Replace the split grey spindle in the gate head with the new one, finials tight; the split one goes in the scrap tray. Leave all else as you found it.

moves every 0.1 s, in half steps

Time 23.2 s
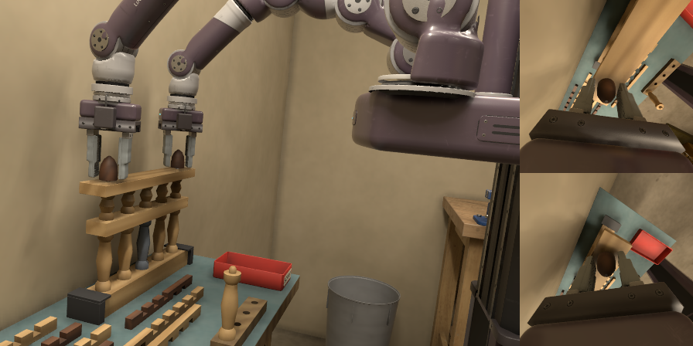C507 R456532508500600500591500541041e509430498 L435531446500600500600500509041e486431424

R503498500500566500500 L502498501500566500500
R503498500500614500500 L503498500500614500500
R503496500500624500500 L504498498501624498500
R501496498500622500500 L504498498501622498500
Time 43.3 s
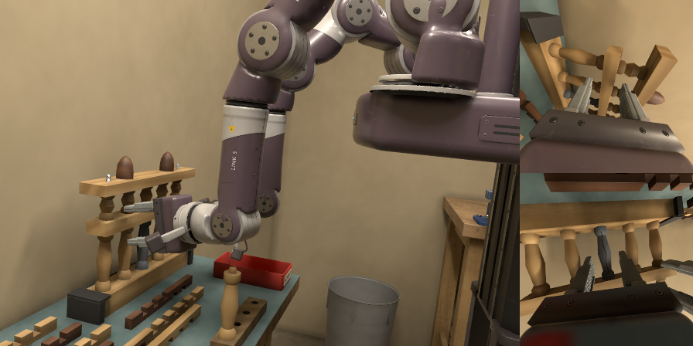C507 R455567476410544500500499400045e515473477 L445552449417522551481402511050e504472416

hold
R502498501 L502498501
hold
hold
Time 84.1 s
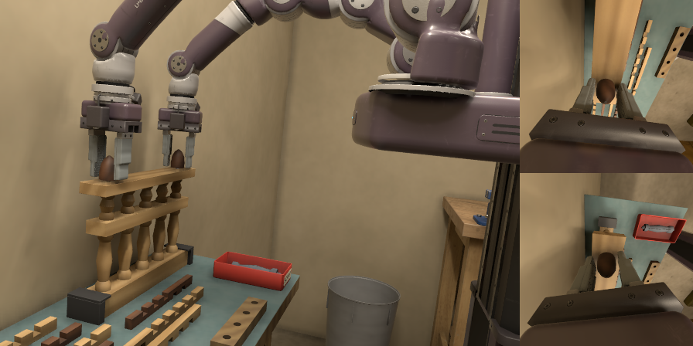C507 R456532508500600499599500510041e510432498 L435531446500600500597500477041e487433423

R504498498499392502460 L501498498502392501460
R503498500500476500500 L503498500502476501500
R500498500500568500500 L503498500500566500500
R503498500500614500500 L503498500499614502500
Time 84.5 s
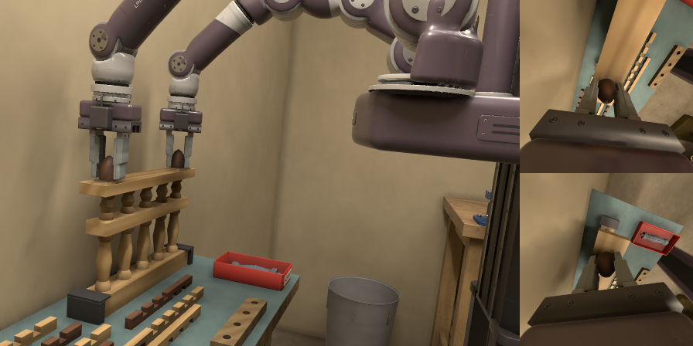C507 R456532508499600499600501508030e510432498 L435531446500600501597500476031e487432423

R503498500500624500500 L503498500500624500500
R503498500500624500500 L504498501500624500500
R503498500500624500500 L504498501502624501500
R503498500498624499500 L506498499500624500500
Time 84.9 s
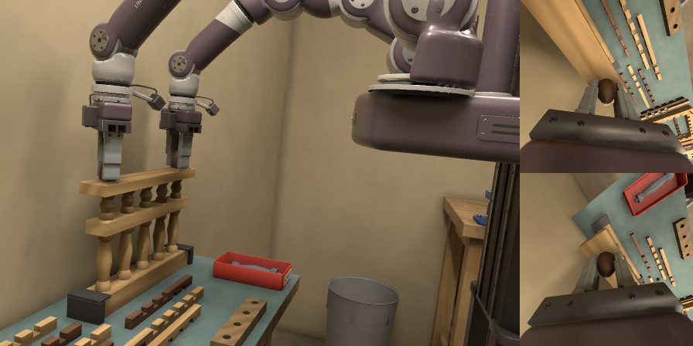C507 R456532508499600499569500427030e510432498 L435531446499600500541501409031e487432423

R503498500498624499500 L506498499500624500500
R503498500498622499500 L506498499500622500500
R503498500498624499500 L506498499500624500500
R504498498498624499500 L506498499500624500500
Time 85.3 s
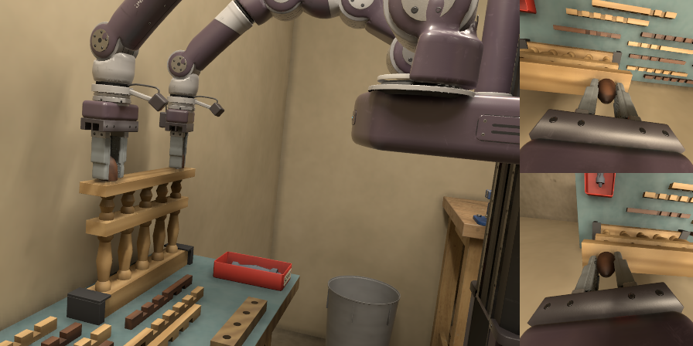C507 R456532508499600500485500401030e510432498 L435531446499600500454500411031e487432423

R504498498498624499500 L504498498500624500500
R504498498498622499500 L504498498500622500500
R504498498497622500500 L504498498500622500500
R504498498499624502500 L504498498500624500500
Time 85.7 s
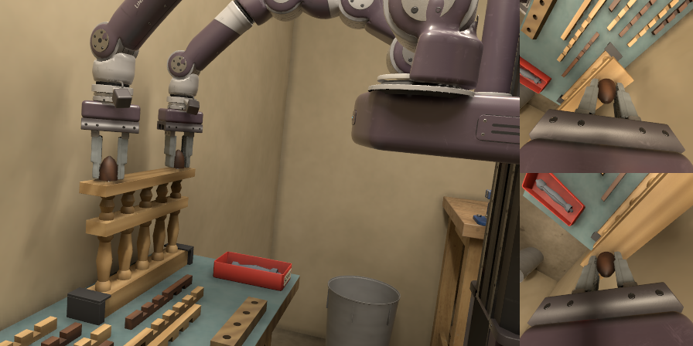C507 R456532508500600500414500449030e510432498 L435531446499600500402499480031e487432423

R504498498499622502500 L504498498500622500500
R504498498497624500500 L504498498500624500500
R504498498499624502500 L504498498500624500500
R502498497500624500500 L504498498500624500500
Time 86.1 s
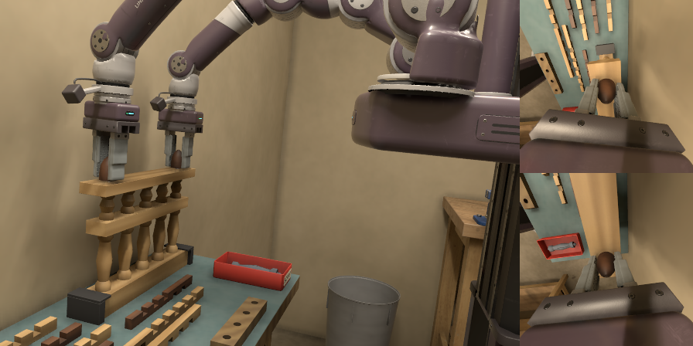C507 R456532508500600499407500536030e510432498 L435531446499600500424499565031e487432423

R502498497500614500500 L504498498500614500500
R502498497499574502500 L504498498500574500500
R501498498500528500500
hold
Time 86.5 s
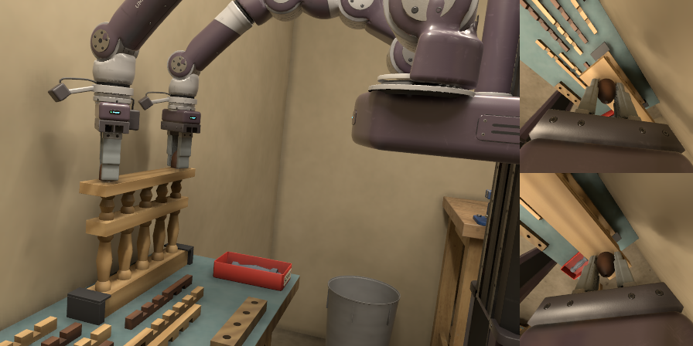C507 R456532508500600499431500573030e510432498 L435531446499600500458499591031e487432423

L503498500500500500500
hold
R501498498500490500511 L503498500500492500510
R501498498499450502500 L503498500500450500500
R503498500499404502500 L503498500500404500500
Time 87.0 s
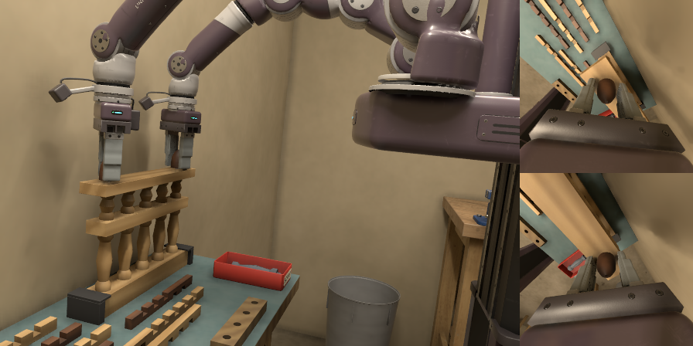C507 R456532508500600499421500562041e510432498 L435531446499600500446499584041e487432423

R503498500500382500500 L501496498500382500500
R503498500502376501500 L501498498500376500500
R503498500502378501500 L501498498500376500500
R503498500500378500500 L503498500500376500500
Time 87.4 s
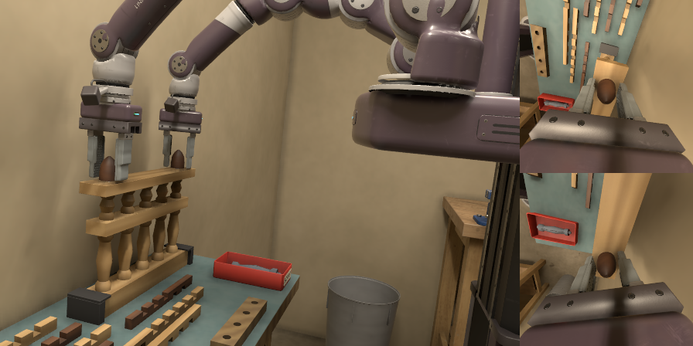C507 R456532508499600499402499480041e510432498 L435531446499600500401499512041e487433423

R504498498500376500500 L503498500500376500500
R503498500500378500500 L503498500500378500500
R503498500500378500500 L503498500500378500500
R503498500500376500500 L503498500500376500500
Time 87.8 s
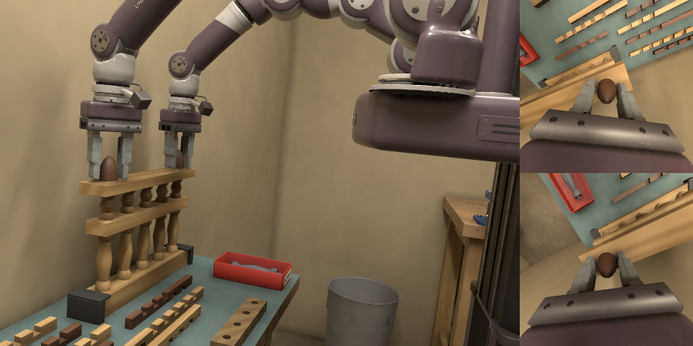C507 R456532508500600499455499411041e510432499 L435531446499600500429500430041e487432423

R501498498502376501500 L504498498500378500500
R501498498502376501500 L502498497500378500500
R503498500500376500500 L501498498500376500500
R503496500500376500500 L503498500500374500500
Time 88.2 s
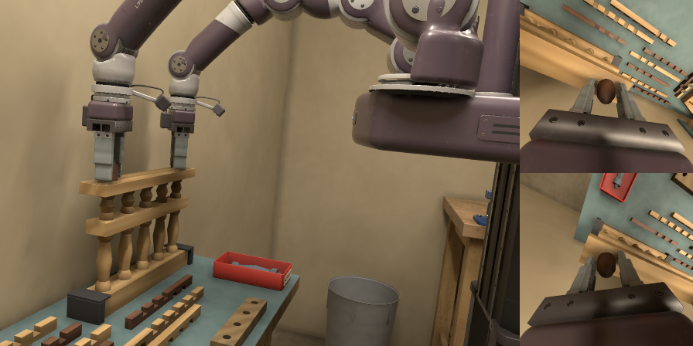C507 R456532508500600499542499409041e510432498 L435531446500600500510500401041e487433423

R503498500500376500500 L503498500500376500500
R503498500500378500500 L503498500500378500500
R503498500502376501500 L501498498500376500500
R501498498500378503500 L501498498500378500500
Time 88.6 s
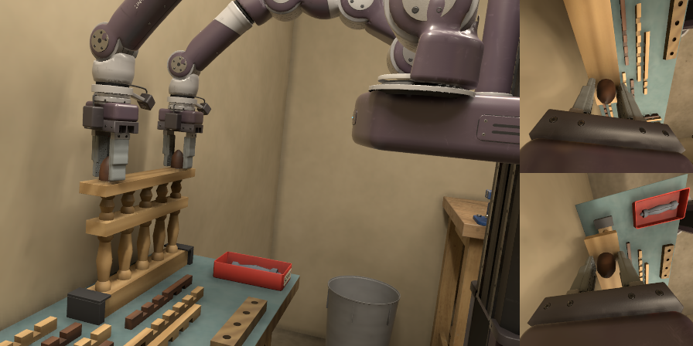C507 R456532508500600499597500477041e510432498 L435531446500600500585500447041e487433423

R501498498500378500500 L503498500500378500500
R503498500500392500460 L503498500500394500460
R503498500500478500500 L503498500500478503500
R503498500500568500500 L503498500500566503500
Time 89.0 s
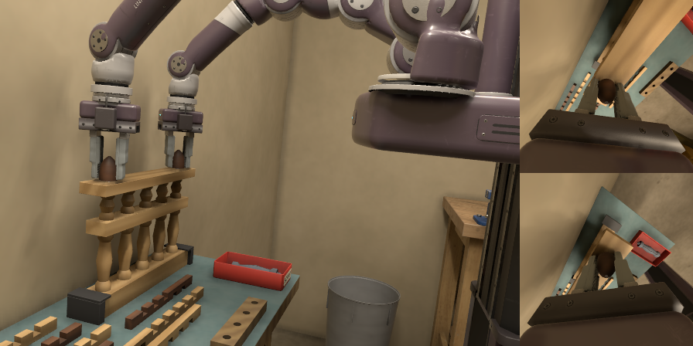C507 R456532508500600499593500537031e510432498 L435531446500600501600500505031e487432423

R503498500500614500500 L503498500500614500500
R503498500500624500500 L503498500500624500500
R503498500500624500500 L503498500500624500500
R503498500500624500500 L503498500500624500500
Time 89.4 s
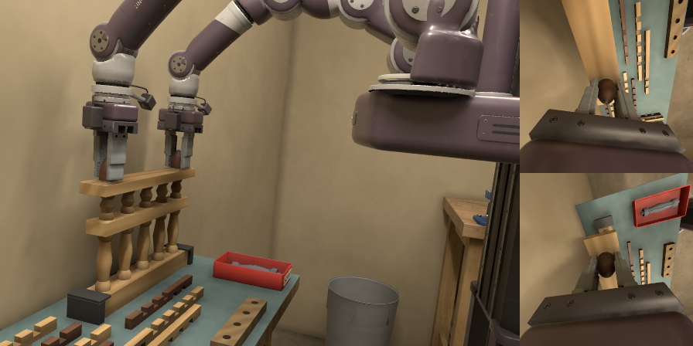C507 R456532508500600499588500453031e510432498 L435531446500600500569500427031e487433423

R503498500500622500500 L503498500500622500500
R503498500500622500500 L503498500500622500500
R503498500498622499500 L503498500500624500500
R503498500498624499500 L503498500500624500500
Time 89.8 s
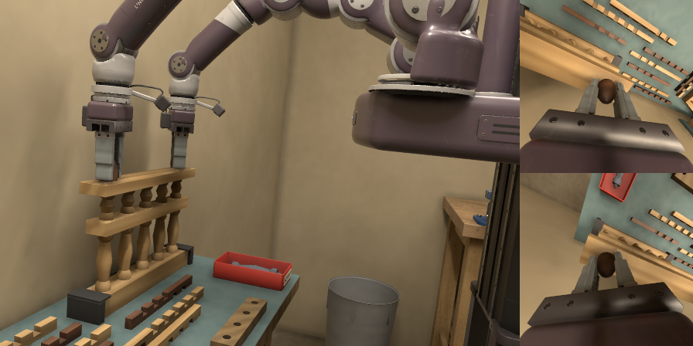C507 R456532508500600499519500402031e510432498 L435531446500600500486500401031e487433423

R503498500500624500500 L503498500500622500500
R503498500500624500500 L503498500500622500500
R503498500498622499500 L503498500500622500500
R503498500500624500500 L503498500502624501500
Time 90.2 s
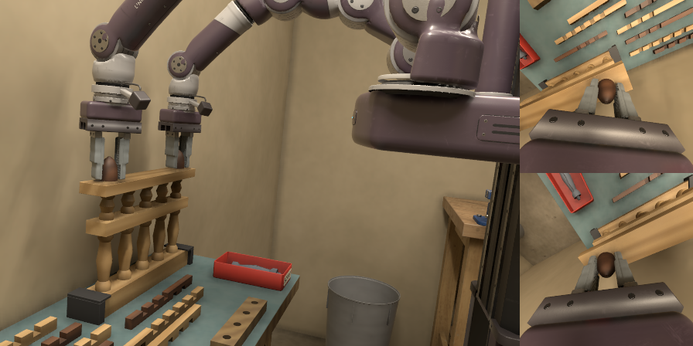C507 R456532508500600499435499424031e510432498 L435531446499600500414500449031e487433424

R503498500500624500500 L503498500500624500500
R503498500499622502500 L503498500500622500500
R503498500500622500500 L503498500500624500500
R503498500500624500500 L503498500500624500500
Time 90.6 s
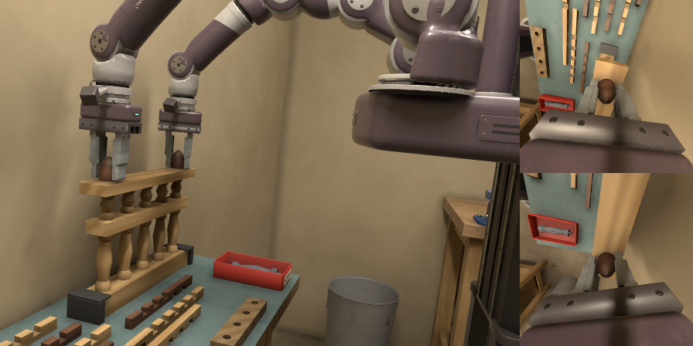C507 R456532508500600499400500503031e510432498 L435531446499600500407499536031e487432423

R503498500500624500500 L503498500500624500500
R503498500500608500510 L503498500500608500510
R503498500500522500500 L503498500500522500500
R503498500500432500500 L503498500500432500500
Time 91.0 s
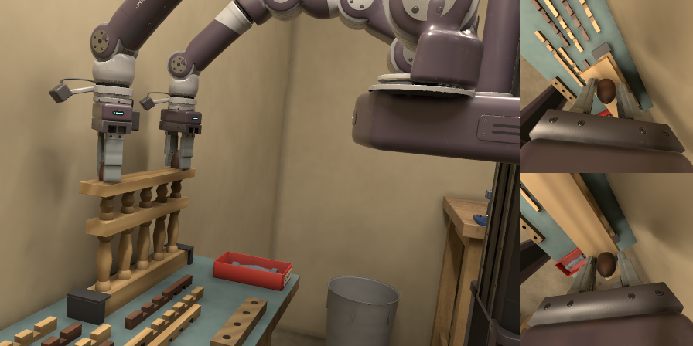C507 R456532508500600499420500560041e510432498 L435531446499600500444500583041e487433424

R503498500500386500500 L503498500500386500500
R504498498500378500500 L502498497500378500500
R504498498500376500500 L502498497500376500500
R503498500500376500500 L503498500500376500500
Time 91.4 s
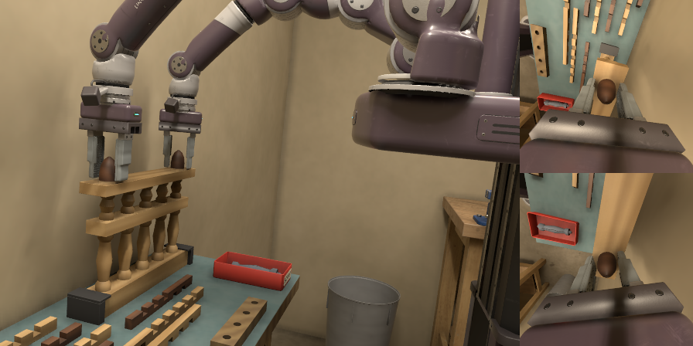C507 R456533508500600499402500479041e510432498 L435531446500600500401499512041e487432423

R501498498500378500500 L503498500500378500500
R501498498499378502500 L503498500500378500500
R503498500499376502500 L503498500500376500500
R503498500500376500500 L503498500500376500500
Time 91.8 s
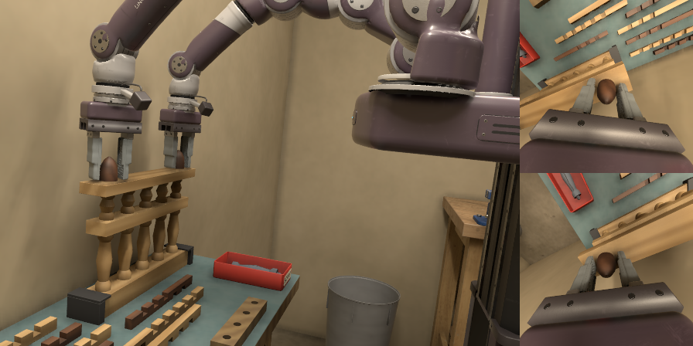C507 R456533508499600499456499410041e510432499 L435531446499600500429500430041e487432423

R503498500502378501500 L503498500500378500500
R503498500502376501500 L501498498500376500500
R503498500500376500500 L501498498500376500500
R503498500500378500500 L503498500500378500500
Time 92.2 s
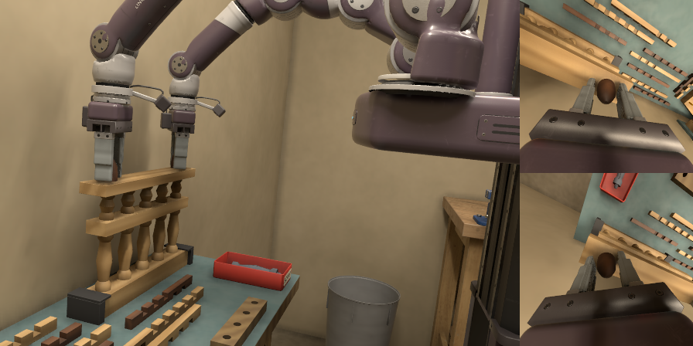C507 R456532508500600499543499410041e510432499 L435531446500600500511500401041e487433423

R503498500502378501500 L503498500500378500500
R503498500502376501500 L503498500500376500500
R501498498500376500500 L501498498500376500500
R501498498500376500500 L501498498500376500500
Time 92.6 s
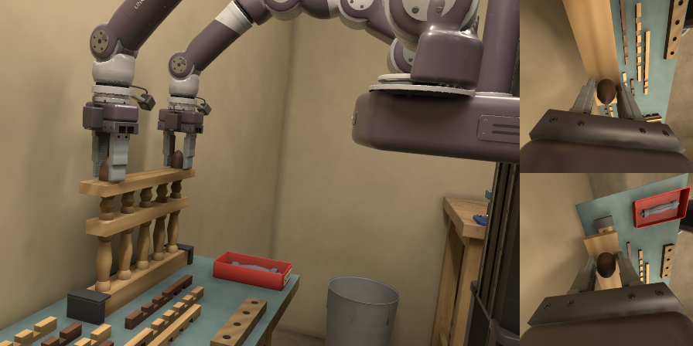C507 R456532508500600499597500476041e510432499 L435531446500600500584500446041e487433423

R503498500502376501500 L503498500500376500500
R503498500502394501460 L503498500500394500460
R503498500500476500500 L503498500500476500500
R503498500500566500500 L504498498500566503500
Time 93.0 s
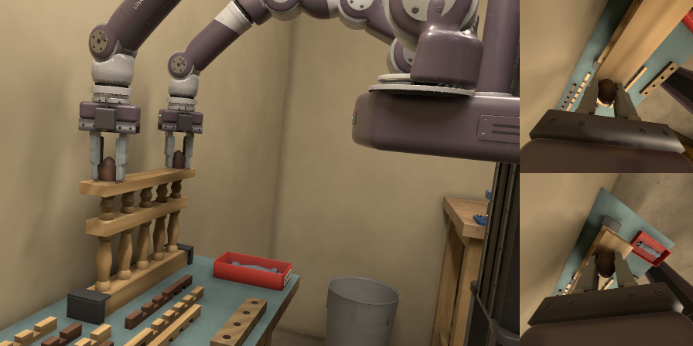C507 R456533508500600500593500537031e509432498 L435531446500600501600500505031e487433423

R504498498500614500500 L504498498500614503500
R504498498500624500500 L504498498500624500500
R503498500500622500500 L503498500500624500500
R503498500500624500500 L503498500500624500500
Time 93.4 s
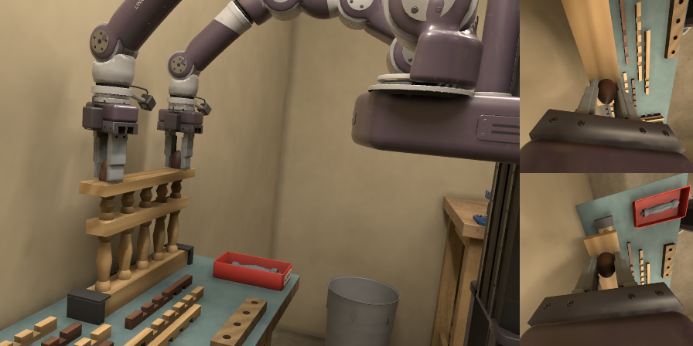C507 R456533508500600500589500454031e510432498 L435531446499600501569501427031e487432423

R503498500500624500500 L503498500500622500500
R503498500500622500500 L503498500500622500500
R503498500500622500500 L503498500500622500500
R503498500500622500500 L503498500500622500500
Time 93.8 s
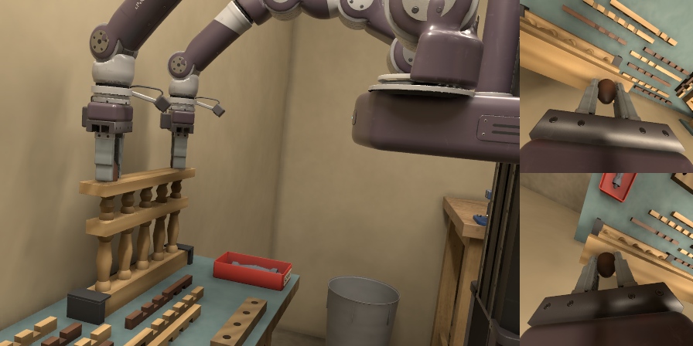C507 R456533508500600500519500402031e509432498 L435531446500600500486500401031e487433423

R503498500500622500500 L503498500500622500500
R503498500500622500500 L503498500502622501500
R503498500500624500500 L503498500502624501500
R503498500500626500500 L503498500500626500500
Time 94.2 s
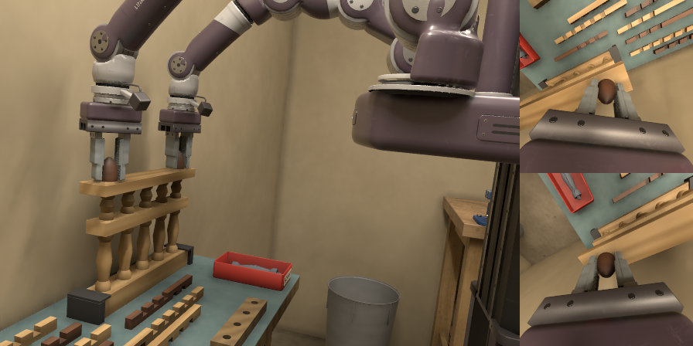C507 R456533508500600500436500423031e509432498 L435531446499600501414500448031e487433423

R503498500500626500500 L503498500500626500500
R503498500500624500500 L503498500500624500500
R503498500500624500500 L503498500500624500500
R503498500500622500500 L503498500500622500500
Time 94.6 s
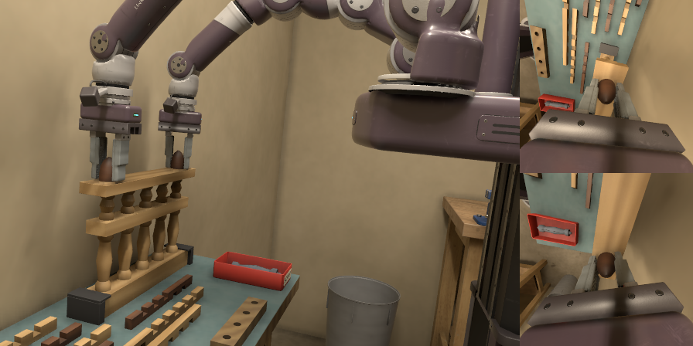C507 R456533508500600500400500503031e509432498 L435531446500600500406499535031e487433423

R503498500500624500500 L503498500500624500500
R503498500500614500500 L503498500500614500500
R503498500500576500500 L503498500500574500500
L503498500500528500500
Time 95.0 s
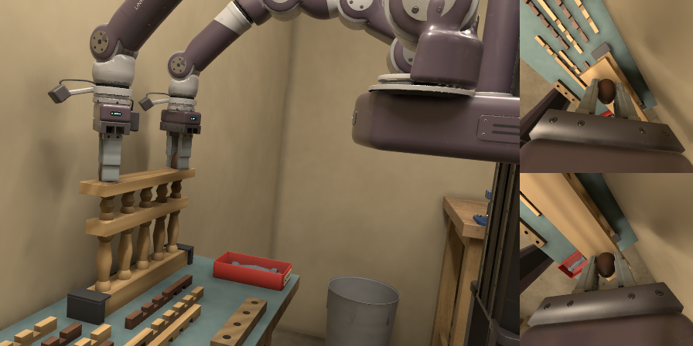C507 R456533508500600499428500569031e509432498 L435531446500600500454500589031e487433424

hold
hold
R503498500500450500510 L503498500500456500510
R503498500499402502500 L504498498500410500500
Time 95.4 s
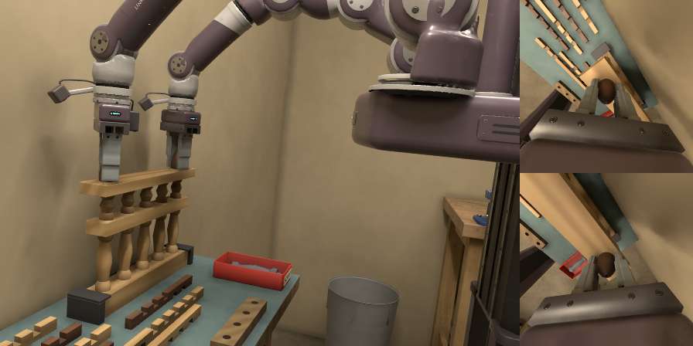C507 R456533508500600499423500563041e509432498 L435531446499600500449499586039e487433424

R503498500499380502500 L504498498500390500500
R503498500500378500500 L503498500500390500500
R503498500502376501500 L503498500500390500500
R503498500500376500500 L501498498500388500500
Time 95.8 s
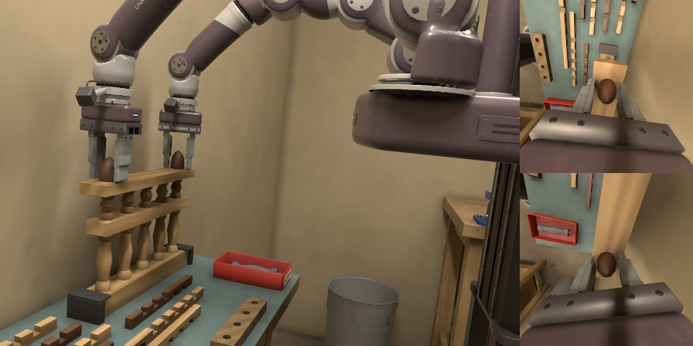C507 R456533508499600499402499480041e510432499 L435531446499600500403499523041e487433423

R504498498500380500500 L501498498500390500500
R503498500500378500500 L503498500500390500500
R503498500502378501500 L503498500500392500500
R503498500502378501500 L503498500500390500500
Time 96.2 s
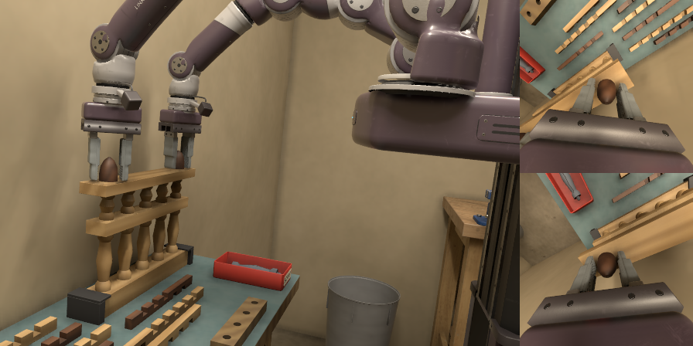C507 R456533508499600499454499411041e510432499 L435531446499600500416500446041e487433423

R501498498500380500500 L503498500500390500500
R501498498500380500500 L503498500500390500500
R503498500500378500500 L501498498500390500500
R503498500500378500500 L501498498500392500500
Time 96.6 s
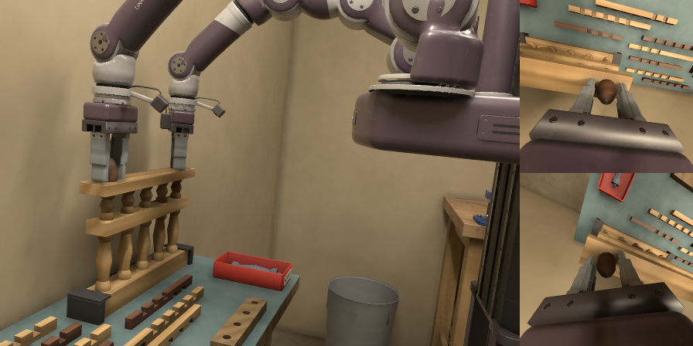C507 R456533508500600499539499408041e509432499 L435531446499600500481500402041e487433424

R503498500502378501500 L503498500500390500500
R503498500502392501460 L503498500500402500460
R504498498500470500500 L503498500500470500500
R502498497500552500500 L503498500502544501500
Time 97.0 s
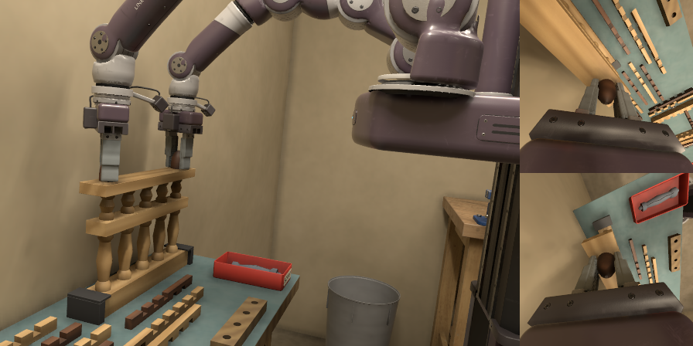C507 R456533508500600499586500449031e509432499 L435532446500600500537500407030e487433424

R502498497500596500500 L503498500502582501500
R502498497500606500500 L503498500500590500500
R501498498500608500500 L503498500500590500500
R501498498500606500500 L503498500500590500500
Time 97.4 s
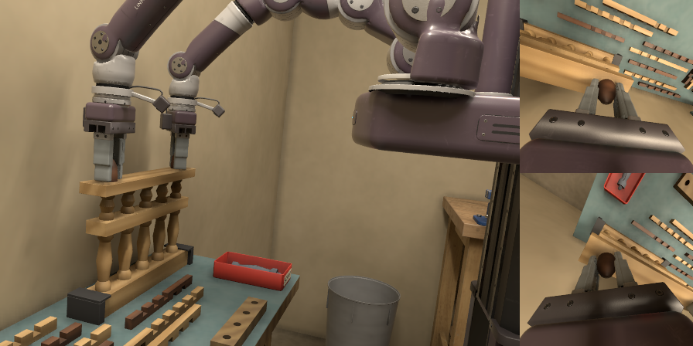C507 R456533508500600500531500405031e509432498 L435532446499600500477500403030e487433424

R501498498500606500500 L503498500500590500500
R501498498500606500500 L503498500500590500500
R503498500500606500500 L503498500500590500500
R503498500499604502500 L503498500500588500500
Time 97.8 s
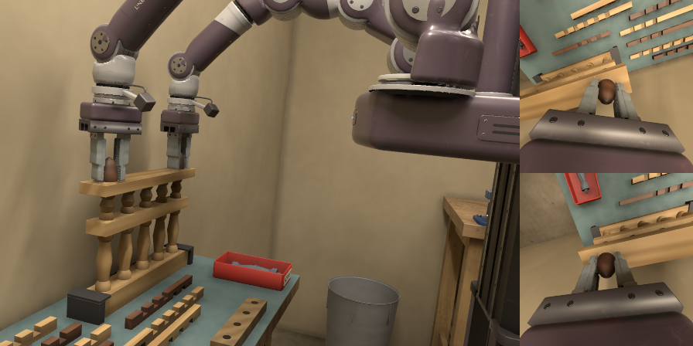C507 R456533508500600500456500410031e509432498 L435532446499600500422500437030e487433424

R503498500499606502500 L503498500500590500500
R503498500498598499500 L503498500500582500500
R503498500500566500500 L503498500500554500500
L503498500500524500500
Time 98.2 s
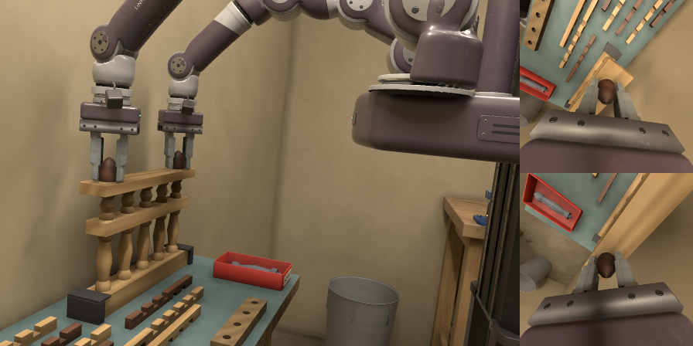C507 R456533508500600499411500454031e509432498 L435532446499600500401499486030e487433424

hold
hold
R503498500500524500500 L503498500500524500500
R503498500500548500500 L503498500500548500500
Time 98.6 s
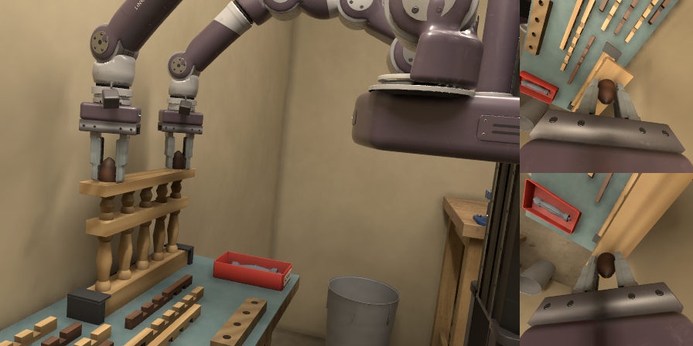C507 R456533508500600500408500462031e509432498 L435532446499600500400499493031e487433424

R503498500499558502500 L503498500500560500500
R503498500499554502500 L503498500500556500500
R503498500500538500500 L503498500500536500500
L503498500500514500500
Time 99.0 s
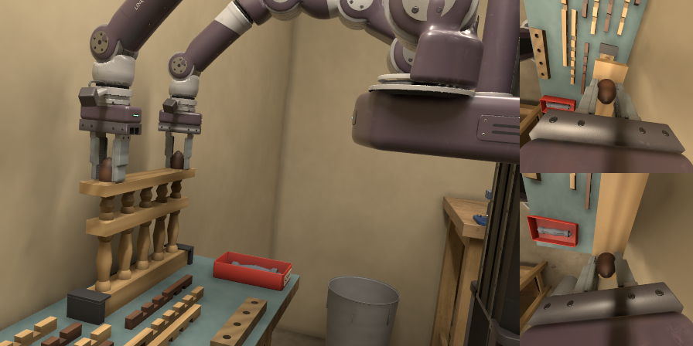C507 R456533508499600499400499495031e509432498 L435532446500600500404499528031e487433424

hold
hold
R503498500500526500500 L504498498500524500500
R503498500500548500500 L504498498500548500500
